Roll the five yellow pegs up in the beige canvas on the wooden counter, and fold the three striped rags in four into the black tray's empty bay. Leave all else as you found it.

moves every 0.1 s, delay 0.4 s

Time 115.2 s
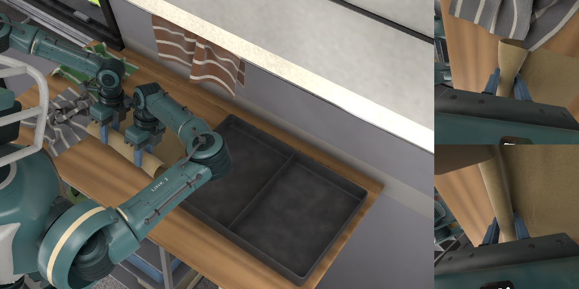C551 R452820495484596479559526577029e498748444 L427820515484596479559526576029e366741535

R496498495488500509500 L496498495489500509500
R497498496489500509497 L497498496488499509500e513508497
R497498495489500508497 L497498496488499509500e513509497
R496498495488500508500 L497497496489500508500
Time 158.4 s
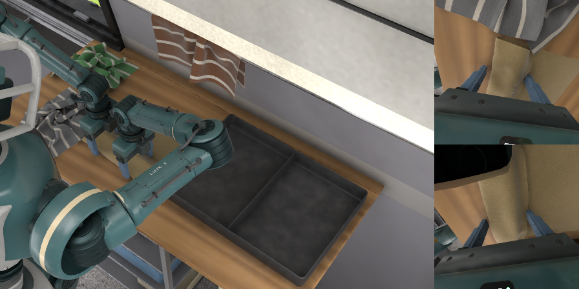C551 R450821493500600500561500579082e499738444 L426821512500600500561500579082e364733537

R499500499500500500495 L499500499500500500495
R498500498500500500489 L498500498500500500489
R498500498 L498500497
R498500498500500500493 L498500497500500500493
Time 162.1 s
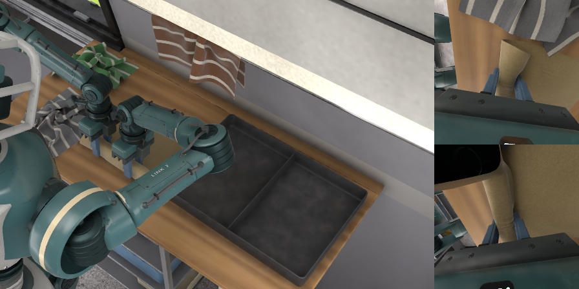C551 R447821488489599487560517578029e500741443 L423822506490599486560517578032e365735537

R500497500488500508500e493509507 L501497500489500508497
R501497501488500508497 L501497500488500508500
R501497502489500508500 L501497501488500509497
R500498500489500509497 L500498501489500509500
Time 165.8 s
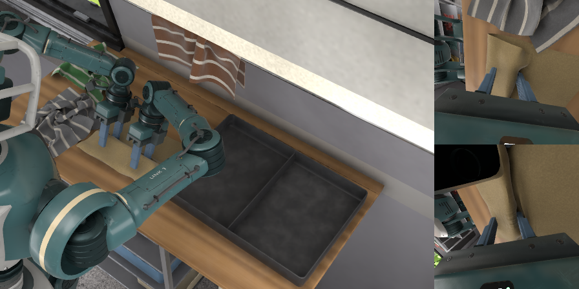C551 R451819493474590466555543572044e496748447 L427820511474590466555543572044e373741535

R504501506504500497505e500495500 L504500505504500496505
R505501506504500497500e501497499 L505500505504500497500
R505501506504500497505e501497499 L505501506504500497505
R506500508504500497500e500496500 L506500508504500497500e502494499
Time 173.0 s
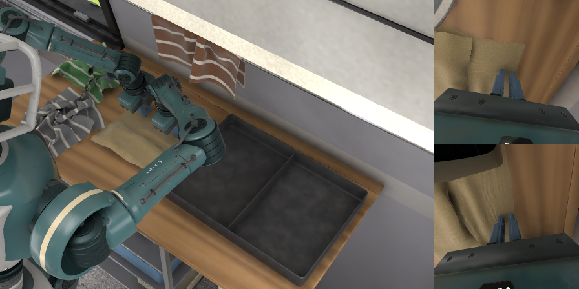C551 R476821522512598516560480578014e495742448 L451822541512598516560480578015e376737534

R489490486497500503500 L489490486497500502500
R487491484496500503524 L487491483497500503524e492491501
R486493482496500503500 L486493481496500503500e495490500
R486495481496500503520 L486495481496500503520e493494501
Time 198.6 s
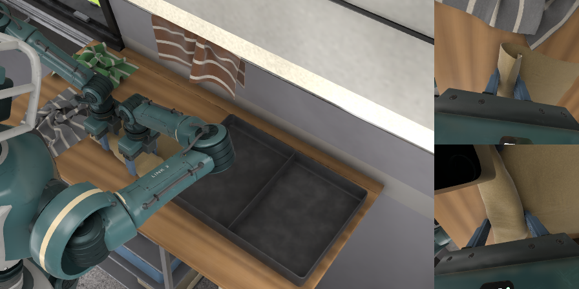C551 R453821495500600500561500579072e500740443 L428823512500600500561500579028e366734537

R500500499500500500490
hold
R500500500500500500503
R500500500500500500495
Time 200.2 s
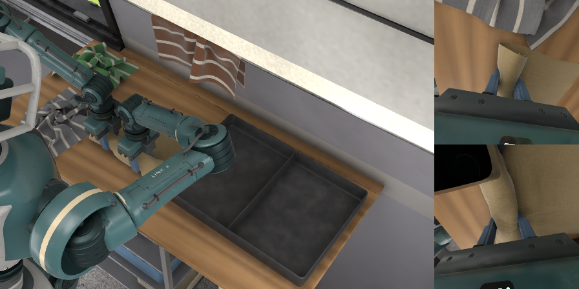C551 R452821494500600500561500579043e500740443 L428823512500600500561500580027e366734537

hold
hold
hold
hold
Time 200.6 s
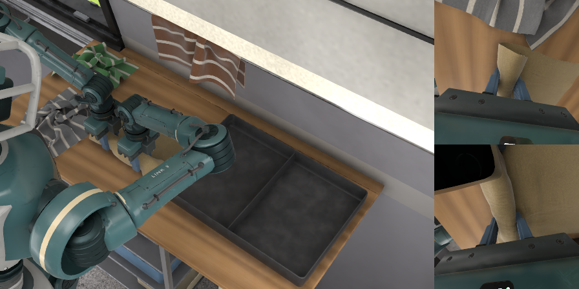C551 R452821494500600500561500579036e500740443 L428823512500600500561500580027e366734537

R500500500500500500503 L500501500500500500505
hold
L500500500
hold
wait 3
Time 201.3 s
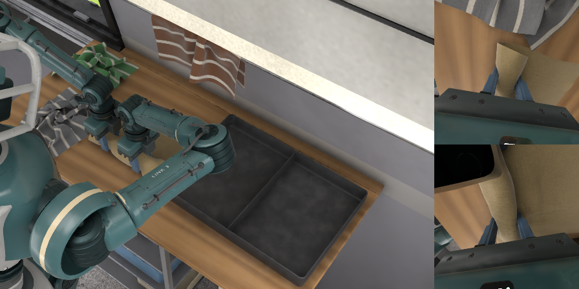C551 R452821494500600500561500579039e500740443 L428823512500600500561500579032e366734537

hold
hold
hold
hold
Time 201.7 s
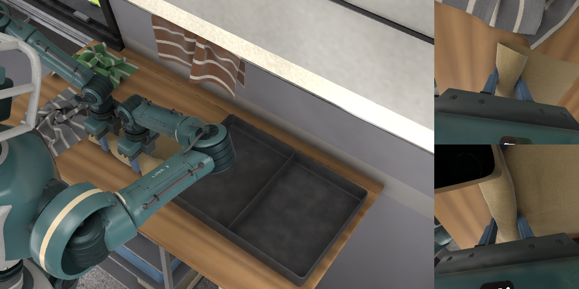C551 R452821494500600500561500579039e500740443 L428823512500600500561500579032e366734537

hold
hold
hold
hold
hold
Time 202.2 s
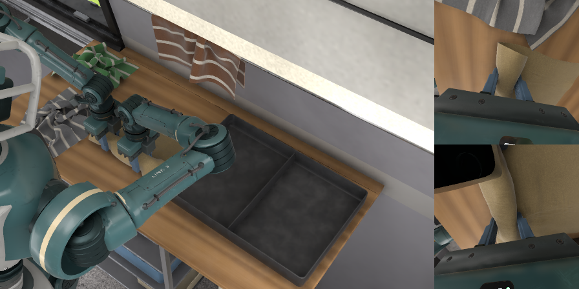C551 R452821494500600500561500579039e500740443 L428823512500600500561500579032e366734537

hold
hold
hold
hold
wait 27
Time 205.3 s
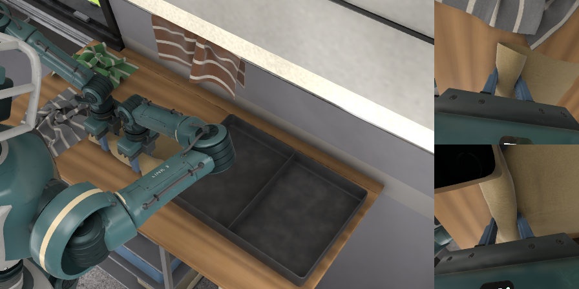C551 R452821494500600500561500579039e500740443 L428823512500600500561500579032e366734537

hold
hold
hold
R500500500500500500503 L500500500500500500504
hold
R500500500500500500497
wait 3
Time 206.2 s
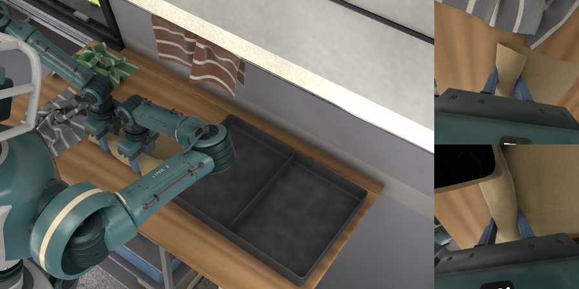C551 R452821494500600500561500579042e500740443 L428823512500600500561500579036e366734537

R500500500500500500505 L500500501500500500505
hold
hold
hold
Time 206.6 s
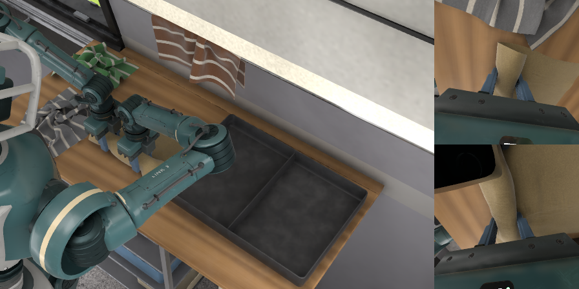C551 R452821494500600500561500579039e500740443 L428823512500600500561500579036e366734537

hold
hold
hold
hold
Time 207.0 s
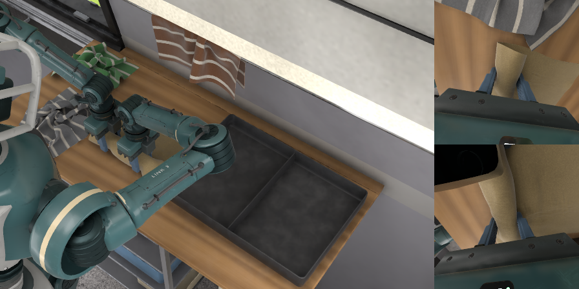C551 R452821494500600500561500579039e500740443 L428823512500600500561500579041e366734537

hold
hold
hold
hold
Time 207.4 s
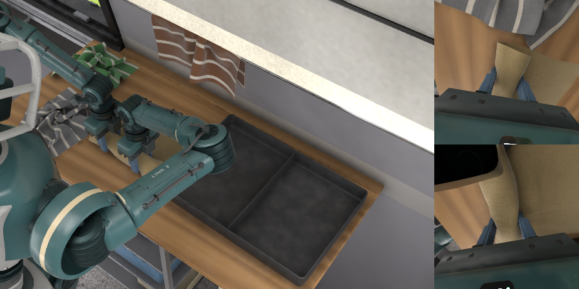C551 R452821494500600500561500579044e500740443 L428823512500600500561500579041e366734537

hold
hold
hold
hold
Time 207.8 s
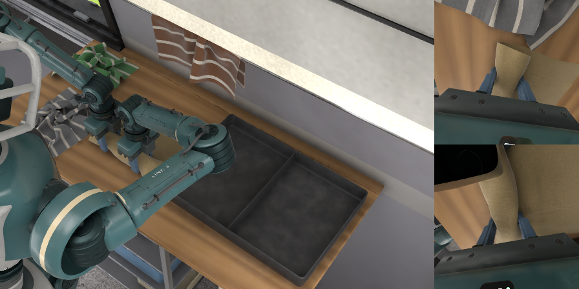C551 R452821494500600500561500579044e500740443 L428823512500600500561500579041e366734537

hold
hold
hold
hold
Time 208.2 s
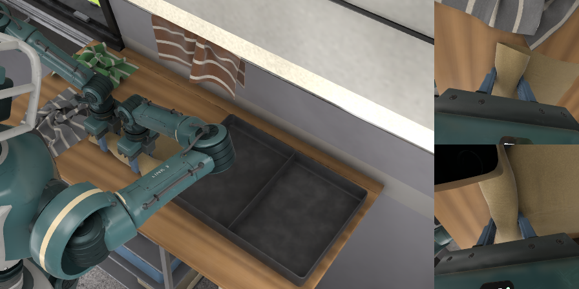C551 R452821494500600500561500579044e500740443 L428823512500600500561500579041e366734537

hold
hold
hold
hold
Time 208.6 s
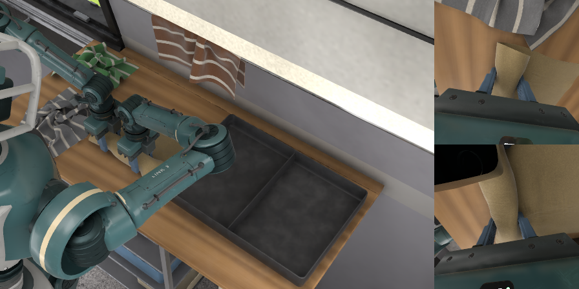C551 R452821494500600500561500579044e500740443 L428823512500600500561500579042e366734537

hold
hold
hold
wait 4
L500500500500500500497
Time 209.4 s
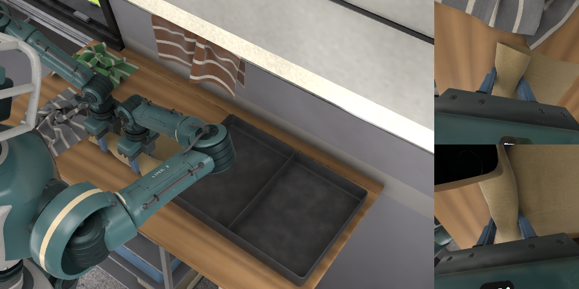C551 R452821494500600500561500579044e500740443 L428823512500600500561500579042e366734537

L500500500500500500490
hold
R500500500500500500503 L500500500500500500514
hold
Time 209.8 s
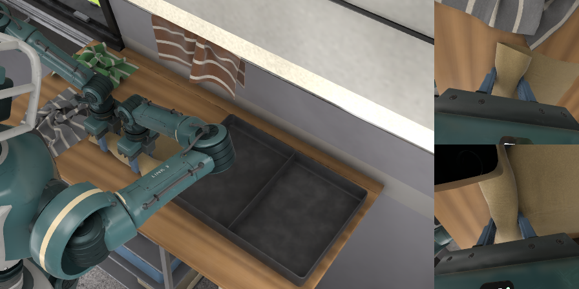C551 R452821494500600500561500579044e500740443 L428823512500600500561500579041e366734537

hold
hold
hold
hold
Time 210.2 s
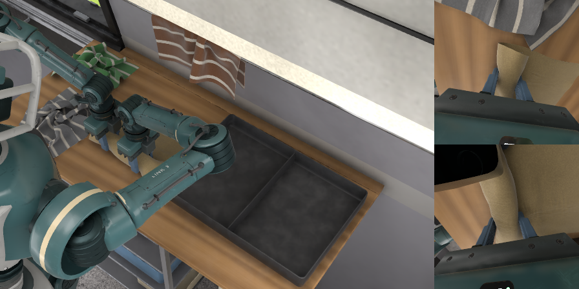C551 R452821494500600500561500579047e500740443 L428823512500600500561499579038e366734537

hold
hold
hold
hold
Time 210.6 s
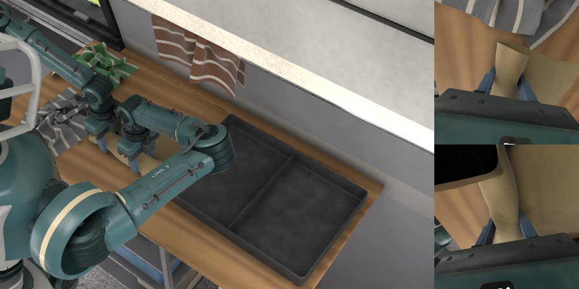C551 R452821494500600500561500579047e500740443 L428823512500600500561500579046e366734537

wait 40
R500500500500500500503 L500499500500500500504
hold
hold
hold
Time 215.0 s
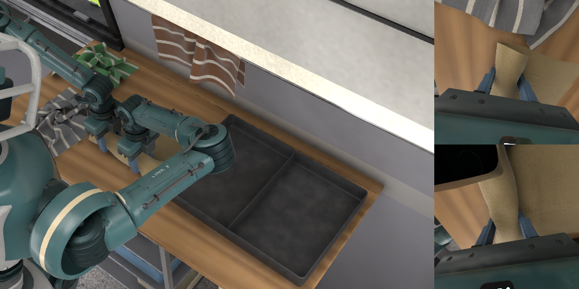C551 R452821494500600500561500579047e500740443 L428823512500600500561500579046e366734537

hold
hold
hold
hold
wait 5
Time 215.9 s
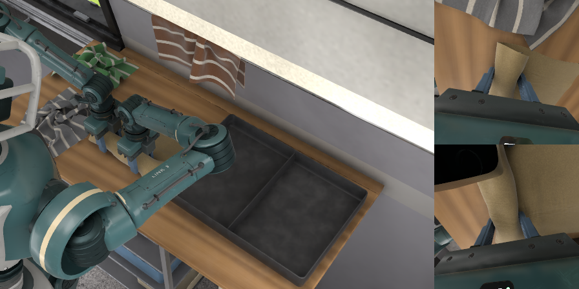C551 R452821494500600500561500579050e500740443 L428823512500600500561500579050e366734537

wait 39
R500492500 L500492500
R500483501500500500503 L500483500500500500503
R500479501e501487498 L500479500
R500481500e501486497 L501480500500500500504
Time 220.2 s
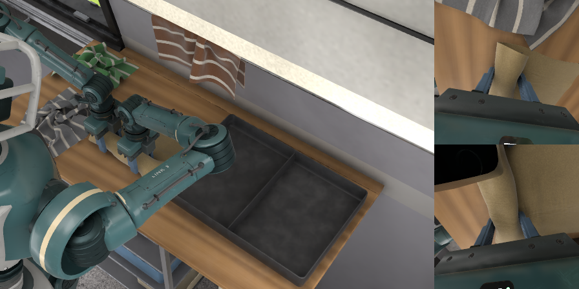C551 R452821494500600500561500579050e500740443 L428823512500600500561500579050e366734537

R501485500 L501484500
R501489500 L500489500
R503493503 L502493504
R505498507500500500497 L504498507499500501497
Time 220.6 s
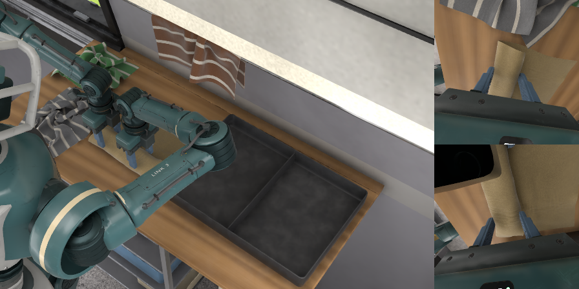C551 R452814494500600500561500579053e501737442 L429815512501600500561499579054e364731537

R510501511 L508500511e506499499
R514501515500500500496 L512501515500500500500
R517501518 L514500519
R518501520 L515500521500500500496
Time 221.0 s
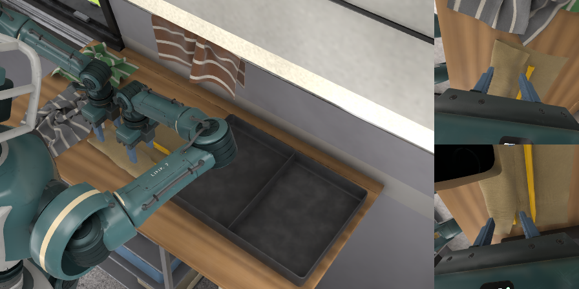C551 R453810495500600500561500579053e501734441 L429811513500600500561500580053e363729536

R520500521 L516500523
R520500521500500500496 L516500522
R518500519 L515500519
R516501517 L512501517e510503498
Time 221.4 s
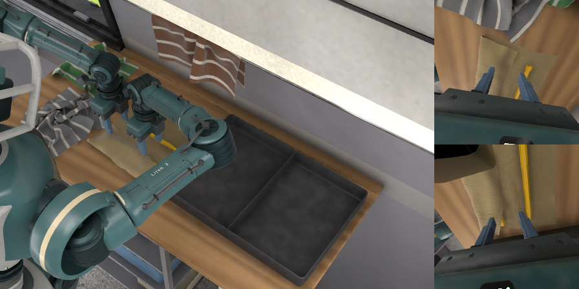C551 R460810502500600500561500579049e500735442 L434811520500600500561500579047e366730536

R514503516 L511503515e509503498
R513505515499500500500 L510505515500500500497e509506498
R513507514 L509507514499500501500e511506497
R513508513500500500497 L509508513
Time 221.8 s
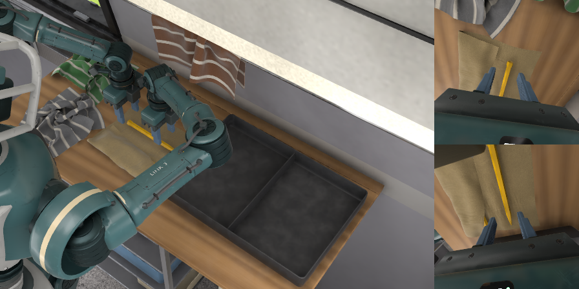C551 R468810511499600500561501579045e499738444 L441811530500600499561501579047e370732535

R512509512500500501500 L509508511
R510509511499500501500 L508509510499500500500
R509508510 L507508510
R508508509 L505508509500500500497
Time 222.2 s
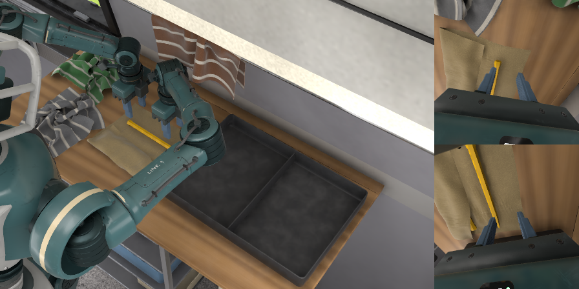C551 R474813517499600498561502579044e495741448 L445814536499600498561502580044e375734534

R506505505 L503504505500500500497
hold
R500500500500500500500
hold
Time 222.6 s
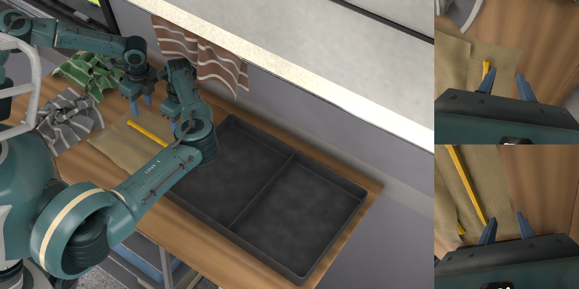C551 R478817522498600497561503579042e492745451 L449818540498600497561503579044e379738533

hold
hold
hold
hold
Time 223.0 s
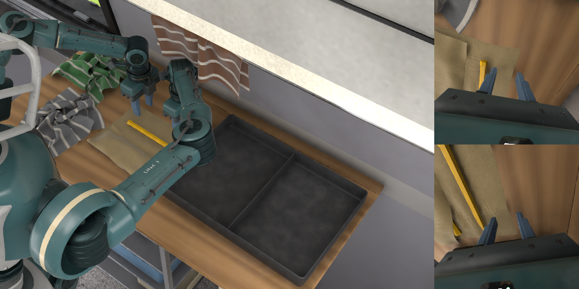C551 R479817523498600497561503579042e491746452 L449818541498600497561503579041e380739533

hold
hold
hold
hold
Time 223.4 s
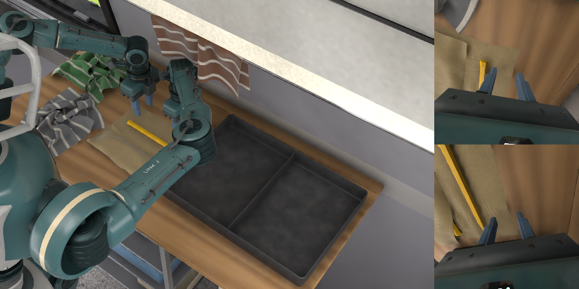C551 R479817523498600497561503579042e491746452 L449818541498600497561503579041e380739533

hold
hold
R498497498502500498497e504491497 L499498498501500499500
R496495495504500497496 L498495496503500498497
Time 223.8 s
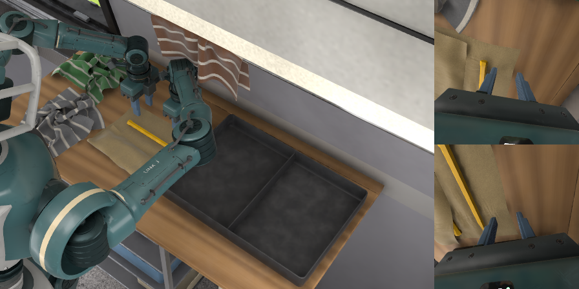C551 R479817523498600497561503579042e491746452 L449818541498600497561503579041e380739533

R495493493505500496500 L497494495504500498500
R493494492505500496497 L496494495504500498497
R492494491505500496500 L494494493504500497500
R490495490505500497495 L493495491504500497495
